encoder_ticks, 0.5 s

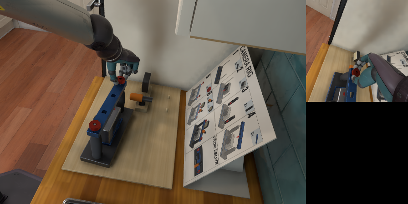R joints 14 55 53 97 -19 24 -47, 499 291 168, 0 0 -100, 19 98 0, 21, tips 15 29 124, 23 65 125, 7 67 125, -10 40 62, -21 39 56. Torso joints 865. Camera 753 -267 643, -18 72 -68, 94 33 10
2211,2671,2646,3151,1829,2319,1509,21,15,29,124,23,65,125,7,67,125,-10,40,62,-21,39,56,865

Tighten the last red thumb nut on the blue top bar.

1858,2466,2228,3268,1998,2058,1921,6,16,46,119,22,58,123,6,57,122,-10,40,59,-21,41,53,865
